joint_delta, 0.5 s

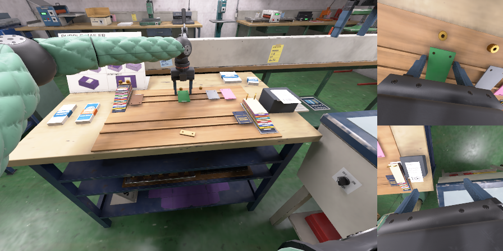R joints 1 113 14 92 114 -103 7, 599 -718 308, 0 0 -100, 0 -100 0, 110. L joints 102 8 -100 77 103 -84 59, 836 -165 28, 0 0 -100, -13 -99 0, 66. Torso joints 473. Camera 143 -26 400, 74 -18 -65, -24 -97 0

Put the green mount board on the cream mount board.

R499500500500500500500500 L499501500500500500500487
